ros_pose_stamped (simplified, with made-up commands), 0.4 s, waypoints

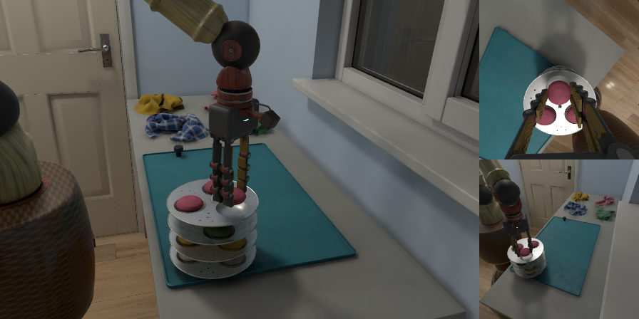R 437 -326 206, 0 0 -100, -91 -41 0, 46. Base. Camera 95 -964 617, 44 79 -43, 88 -48 3
pose: {position: {x: 0.4369, y: -0.3256, z: 0.2057}, orientation: {x: -0.839, y: 0.544, z: 0.000, w: 0.000}}
gripper: {position: 0.0460}
base: {forward: 0.0000, left: 0.0000, turn_left: 0.000}

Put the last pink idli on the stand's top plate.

pose: {position: {x: 0.4377, y: -0.3265, z: 0.1833}, orientation: {x: -0.839, y: 0.544, z: 0.000, w: 0.000}}
gripper: {position: 0.0458}
base: {forward: -0.0001, left: 0.0002, turn_left: 0.000}
